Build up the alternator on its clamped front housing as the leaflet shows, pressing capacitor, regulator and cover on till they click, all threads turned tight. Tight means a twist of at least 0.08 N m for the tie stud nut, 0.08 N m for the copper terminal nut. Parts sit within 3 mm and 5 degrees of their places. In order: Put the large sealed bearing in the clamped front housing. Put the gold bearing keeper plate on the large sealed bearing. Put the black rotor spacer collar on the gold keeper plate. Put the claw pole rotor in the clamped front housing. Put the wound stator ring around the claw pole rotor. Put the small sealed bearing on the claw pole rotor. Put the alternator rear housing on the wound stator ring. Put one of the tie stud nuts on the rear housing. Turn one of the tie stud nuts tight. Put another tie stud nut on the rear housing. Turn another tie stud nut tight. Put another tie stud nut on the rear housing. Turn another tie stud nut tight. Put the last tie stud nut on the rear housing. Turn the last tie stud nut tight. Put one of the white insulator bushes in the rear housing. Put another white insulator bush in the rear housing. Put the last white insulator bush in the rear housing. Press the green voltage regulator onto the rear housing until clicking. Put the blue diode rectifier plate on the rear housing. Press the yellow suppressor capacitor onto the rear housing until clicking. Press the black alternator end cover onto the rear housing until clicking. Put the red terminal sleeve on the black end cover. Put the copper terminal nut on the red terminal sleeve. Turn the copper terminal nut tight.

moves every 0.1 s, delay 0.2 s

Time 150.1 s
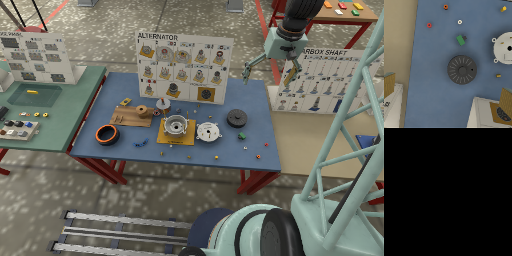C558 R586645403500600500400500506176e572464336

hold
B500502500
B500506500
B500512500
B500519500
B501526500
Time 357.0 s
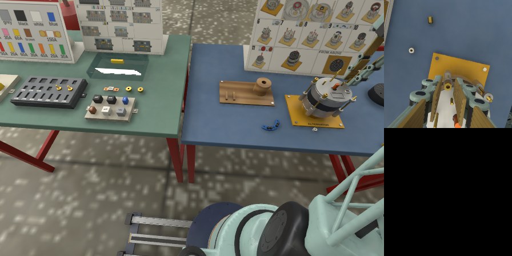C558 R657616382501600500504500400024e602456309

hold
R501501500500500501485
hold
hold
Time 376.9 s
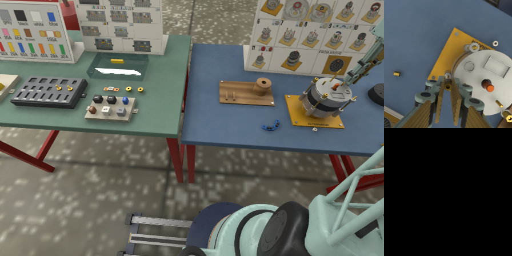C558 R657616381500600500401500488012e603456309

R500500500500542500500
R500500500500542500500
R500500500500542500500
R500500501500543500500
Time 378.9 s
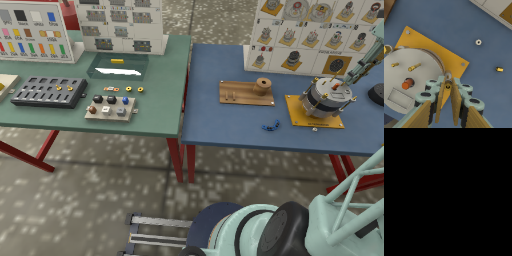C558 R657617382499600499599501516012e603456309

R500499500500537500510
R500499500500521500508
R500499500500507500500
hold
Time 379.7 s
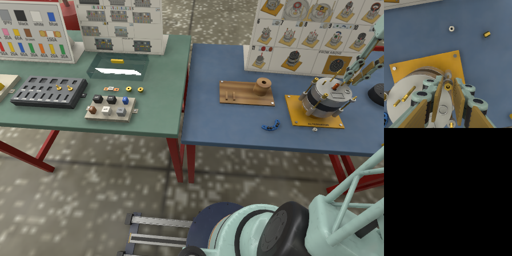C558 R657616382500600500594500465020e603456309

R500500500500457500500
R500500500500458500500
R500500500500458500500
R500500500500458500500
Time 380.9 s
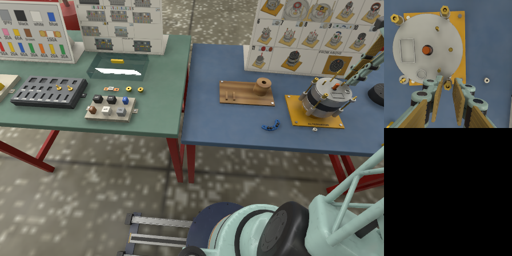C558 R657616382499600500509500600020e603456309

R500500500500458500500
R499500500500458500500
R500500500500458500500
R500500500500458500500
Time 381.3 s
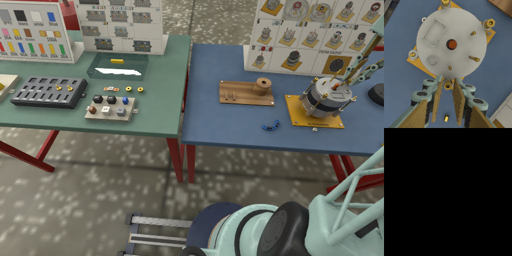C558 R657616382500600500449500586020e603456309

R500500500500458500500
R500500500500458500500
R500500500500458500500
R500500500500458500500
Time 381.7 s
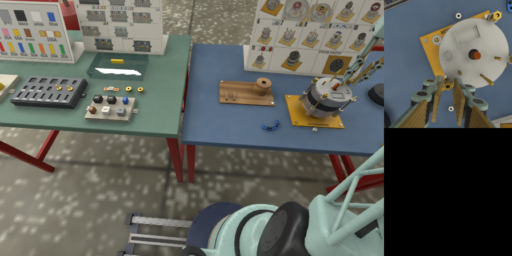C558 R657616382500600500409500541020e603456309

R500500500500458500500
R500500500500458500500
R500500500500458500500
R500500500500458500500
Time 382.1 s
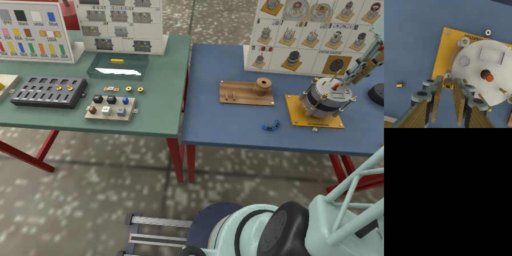C558 R657616382500600500402500480020e603456309

R500500500500458501500
R500500500500458501500
R500500500500458500500
R500500499500458500500
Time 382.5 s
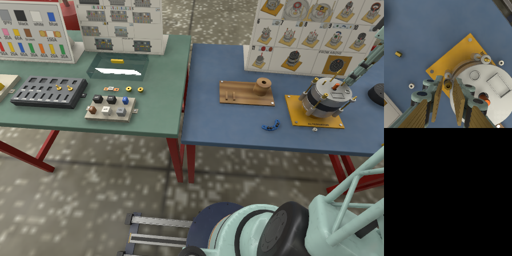C558 R657616382500600500432499427020e603456309

R500500500500458500500
R501500500501458500500
R500500500501466500500
R500500499500482500500
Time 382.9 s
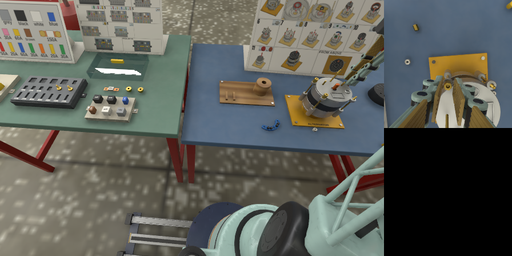C558 R657616382500600500487499401020e603456309

hold
hold
R500500500500500500488
hold
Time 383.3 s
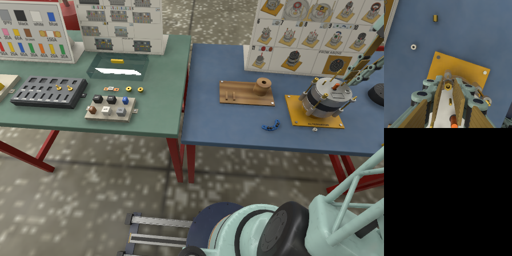C558 R657616381500600500511500401020e603456309

hold
hold
hold
hold
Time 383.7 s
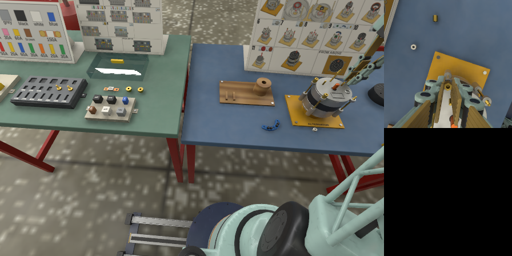C558 R657616382500600500511500401012e603456309

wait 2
R500500500500517500500
R500500500500535500500
R500499500500543500500
R500499500500542500500
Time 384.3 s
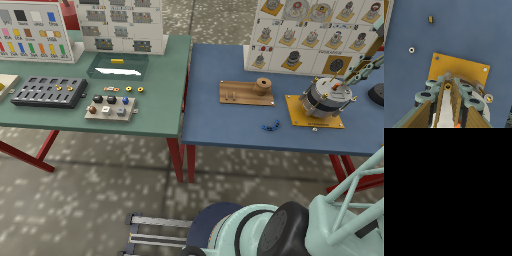C558 R657616382500600500486500401012e603456309

R500499500500542500500
R500499500500542500500
R500499500500542500500
R500499500500542500500
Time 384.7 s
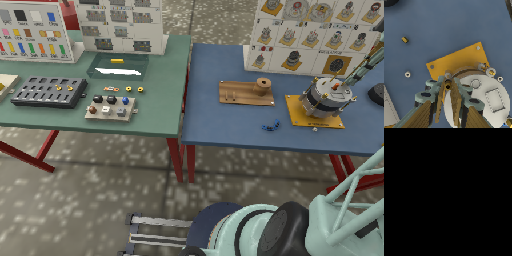C558 R657617381500600500431500427012e603456309

R500499500500542500500
R500499500500542500500
R500499500500542500500
R500499500500542500500
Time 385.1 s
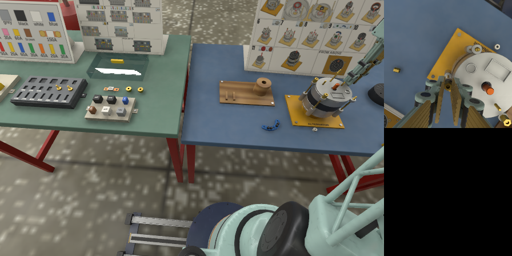C558 R657617381500600500402500481012e603456309

R500499500500542500500
R500499500500542500500
R500499500500542501500
R500499500500542501500
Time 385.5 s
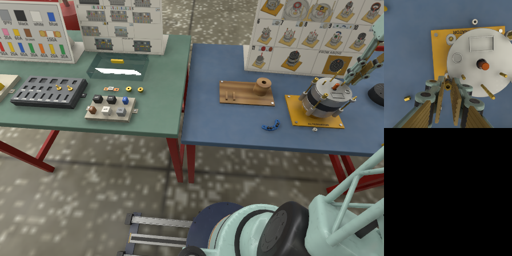C558 R657617381500600500409500541012e603456309

R500499500500542500500
R500499500500542499500
R500499500500542500500
R500499500500542501500
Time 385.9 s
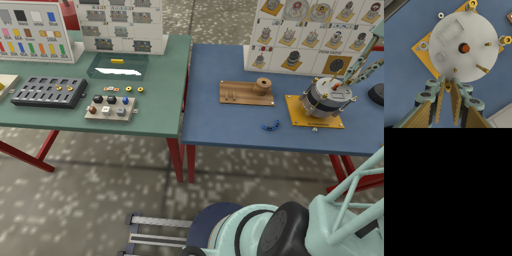C558 R657617381500600500449500586012e603456309

R500499500500542500500
R500499500500542499500
R500499500500542500500
R500499500500542501500
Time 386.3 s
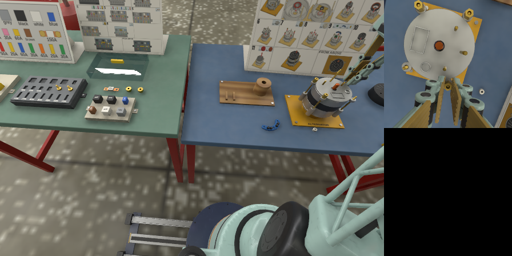C558 R657617381500600500509500600012e603456309

R500499500500542500500
R500499500500542499500
R500499500500542500500
R500499500501543501500
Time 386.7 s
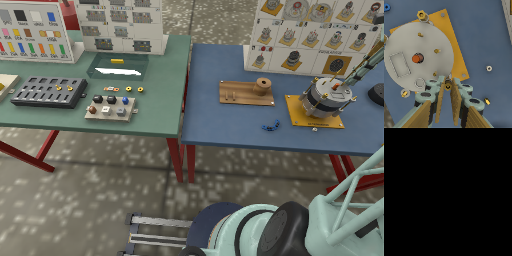C558 R657617382500600499565500576012e603456309

R500499500500543500500
R500499500500542499500
R500499500500542500500
R500499500500542500500
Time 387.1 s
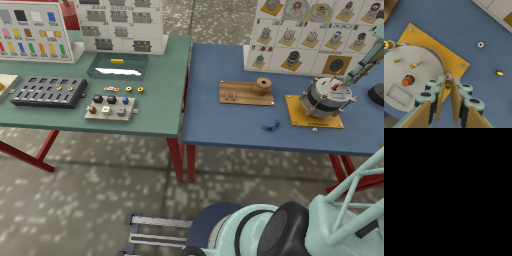C558 R657617381500600499597500524012e603456309

R500499500500542500500
R500499500500537500510
R500499500501521500508
R500499500500507500500
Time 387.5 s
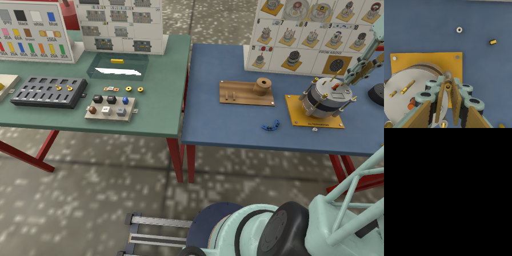C558 R657617382500600500594500465014e603456309

hold
R500500500500494500500
R500500500500479500500
R500500500500465500500
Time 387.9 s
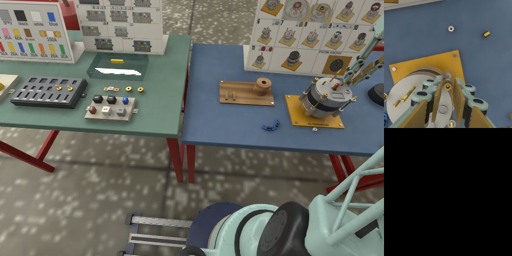C558 R657616382500600500592500462020e603456309

R500501500500458500500
R500500500500457500500
R500500500500458500500
R500500500500458500500
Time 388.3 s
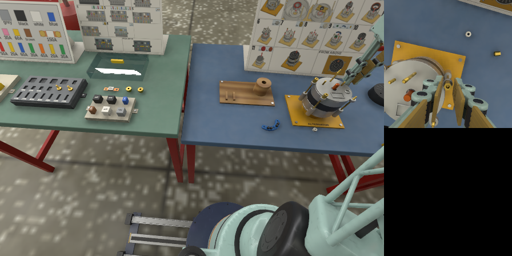C558 R657616382500600500599500517020e603456309

R500500500500458500500
R500500500500458500500
R500500500500458500500
R500500500500458500500
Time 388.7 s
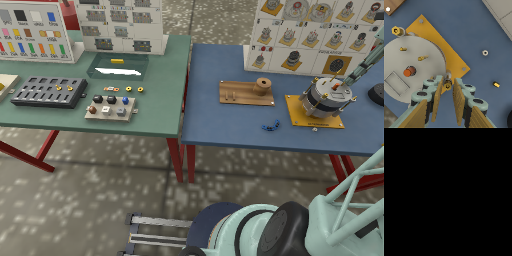C558 R657616382500600500571500571020e603456309

R500500500500458500500
R500500500500458500500
R500500500500458500500
R500500500500458500500
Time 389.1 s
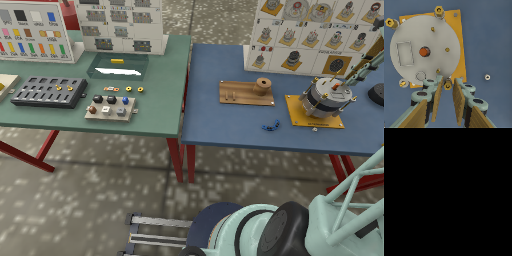C558 R657616382500600500517500599020e603456309

R500500500500458500500
R500500500500458500500
R500500500500458500500
R500500500500458500500
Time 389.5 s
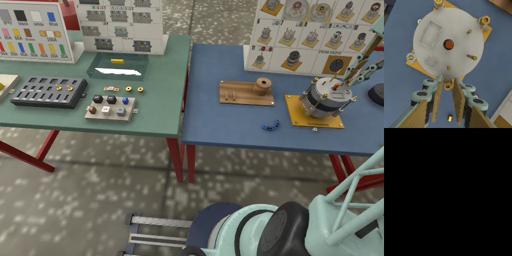C558 R657616382500600500456500590020e603456309

R500500500500458500500
R500500500500458500500
R500500500500458500500
R500500500500458500500
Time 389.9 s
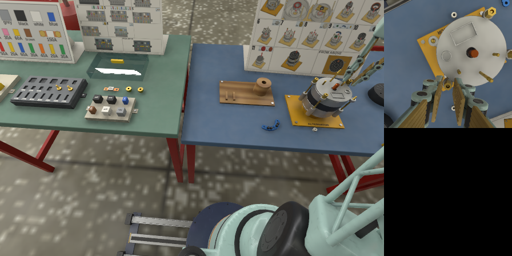C558 R657616382500600500412500548020e603456309

R500500500500458500500
R500500500500458500500
R500500500500458500500
R500500500500458500500
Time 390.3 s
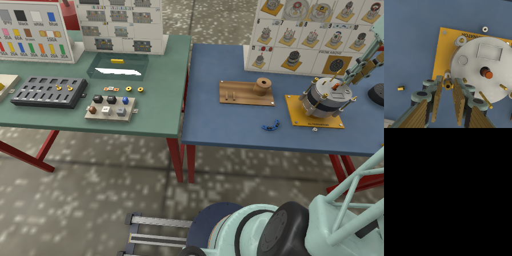C558 R657616382500600500401500488020e603456309

R500500500500458500500
R500500500500458500500
R500500500500457500500
R500500500500458500500
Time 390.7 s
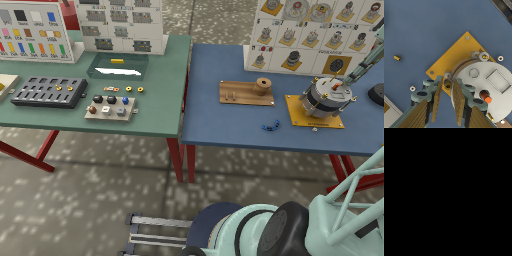C558 R657616382499600500426499433020e603456309

R500500500500458500500
R500500500500458500500
R500500500500458500500
R500500500501466500500
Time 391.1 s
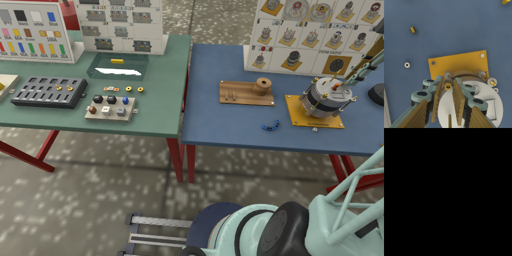C558 R657616382500600499480499402020e603456309

R500500500501482500500
R500500499500495500500
R500500500
R500500500500501500480
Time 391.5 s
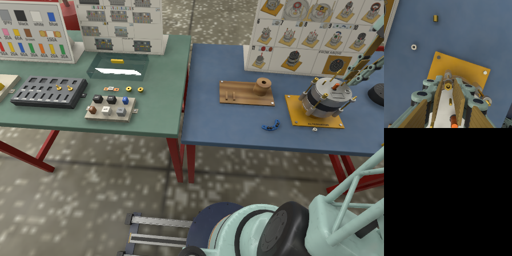C558 R657616382500600500511500401020e603456309

hold
R500500500500500500500
hold
hold
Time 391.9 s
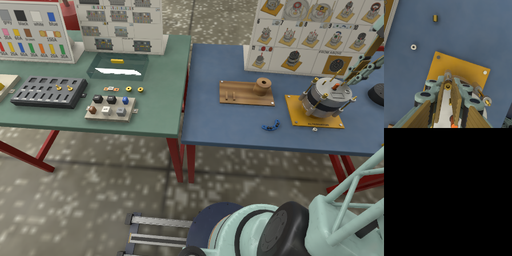C558 R657616382500600500511500401012e603456309

hold
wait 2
R500499500500517500500
R500499500500534500500
R500499500500542500500
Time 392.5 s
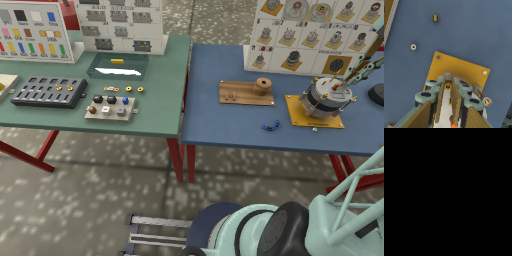C558 R657616381500600500502500400012e603456309

R500499500500542500500
R500499500500542500500
R500499500500542500500
R500499500500542500500
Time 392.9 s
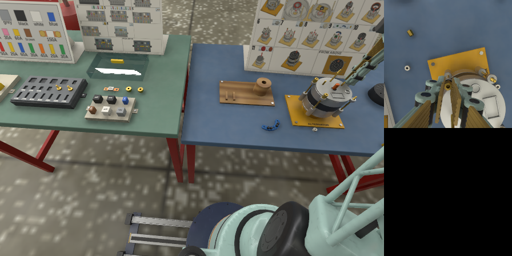C558 R657617381500600500444500417012e603456309

R500499500500542500500
R500499500500542500500
R500499500500542500500
R500499500500541501500
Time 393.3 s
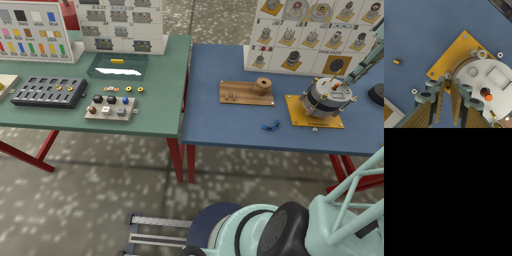C558 R657617381500600500406500465012e603456309

R500499500500541501500
R500499500500542500500
R500499500499542500500
R500499500500542500500
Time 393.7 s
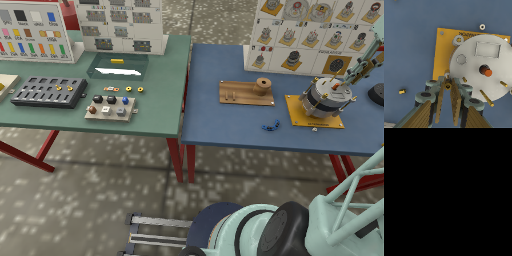C558 R657617381500600500403500525012e603456309

R500499500500542501500
R500499500500542500500
R500499500500542500500
R500499500500542500500
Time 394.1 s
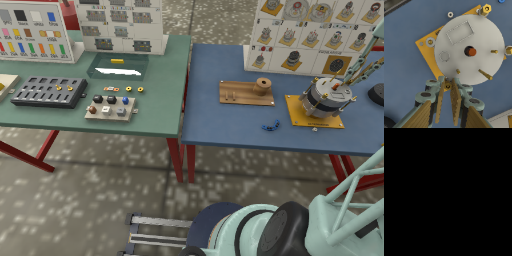C558 R657617381500600500436500576012e603456309

R500499500500542500500
R500499500500542500500
R500499500500542500500
R500499500500541500500
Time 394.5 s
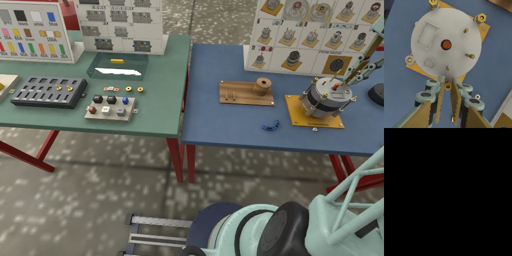C558 R657617381500600500492500600012e603456309

R500499500500541500500
R500499500500542500500
R500499500500542500500
R500499500500539500500
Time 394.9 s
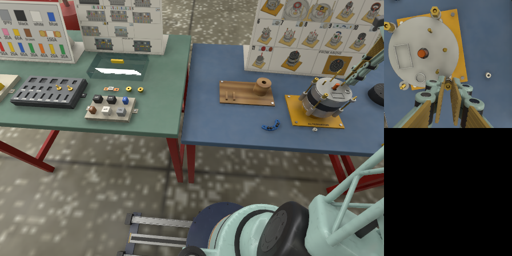C558 R657617382500600500551500586012e603456309

R500499500500534499500
R500499500500527500500
R500499500500522500500
R500499500501516500500
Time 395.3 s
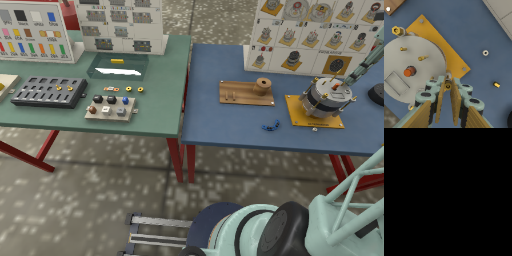C558 R657617381500600499586501552012e603456309

R500499500500512500500
R500499500500507500500
hold
hold
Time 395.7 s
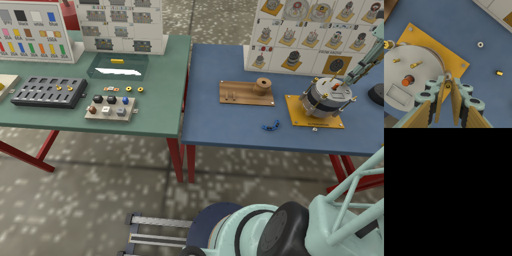C558 R657617381500600499593500537013e603456309

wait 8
R500498500
hold
hold
R500498500500501500510
R500498500500501500509
hold
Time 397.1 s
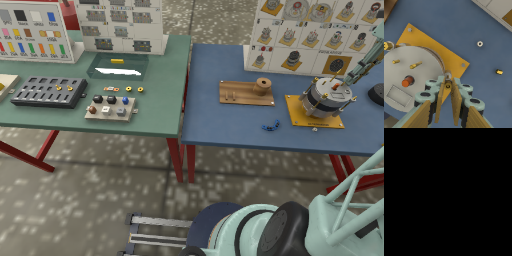C558 R657617381500600500593500536013e603456309

hold
hold
hold
hold
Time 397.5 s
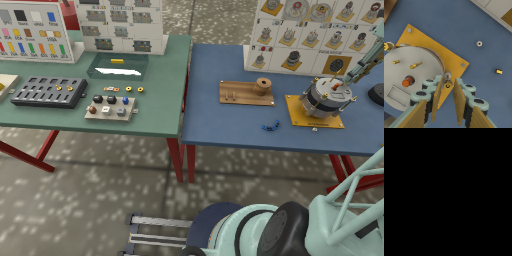C558 R657616381500600500593500536022e603456309

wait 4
R500501500
hold
hold
hold
R500494500
R500486500
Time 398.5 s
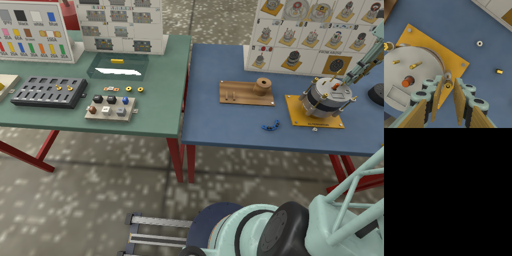C558 R657616381500600500593500536022e603456309

R501475501500499500500
R503471502500497500506
R506474503500492500500
R511483506500486501500
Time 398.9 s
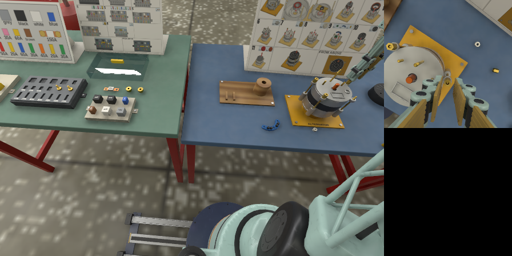C558 R657608382500600500593500537022e600453305

R518499510499478501500
R524511512499471500500
R528525515500465500500
R530533516500462500500
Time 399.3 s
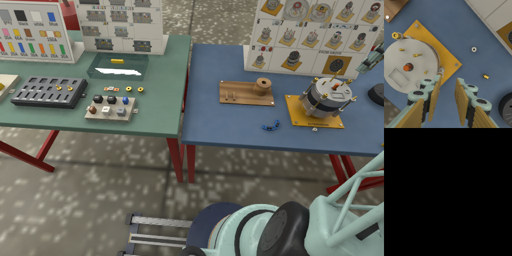C558 R664605385500600500578501563028e604456307

R532542518501461499500
R532546517501461499500
R530547515501463499500
R526546514501466499500
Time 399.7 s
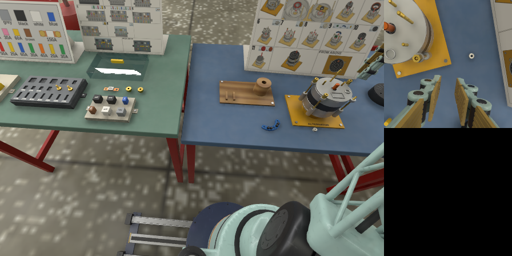C558 R677621392498600499532502595028e617468319

R522541512502472498500
R519537510502477498500
R515532507502482498500
R511526505502487498500
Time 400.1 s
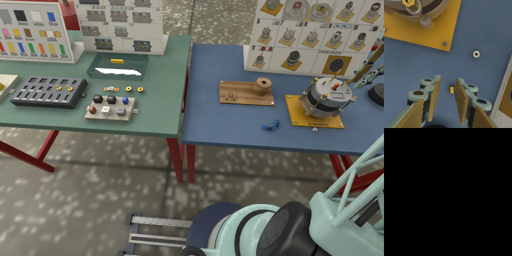C558 R686638397498600498490501599028e628480329

R506518503502492498500
R503512502501496499500
R501506501
hold
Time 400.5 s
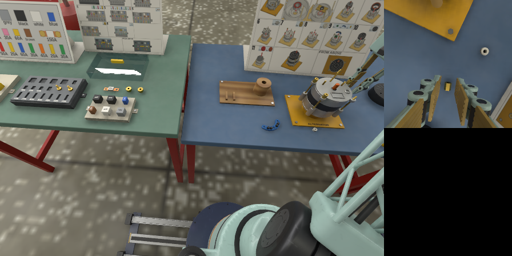C558 R689646399499600499476500597028e631485332

hold
R500505500501500499500
R500510500501501499500
R500516500
